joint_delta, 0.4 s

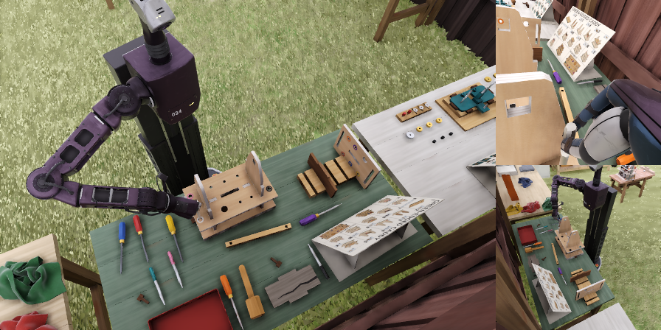R joints 56 78 -83 129 78 -29 24, 360 -150 280, -20 39 -90, 86 51 3, 3, tips 13 28 104, 14 48 106, 5 38 52, -9 36 47, -18 35 43. Torso joints 872. Base. Camera 795 -295 1300, -37 33 -87, 65 76 1

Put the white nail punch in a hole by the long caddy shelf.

R488493495492485512502497t501511497i501489496m500500500r500499501l500500500 B500500500
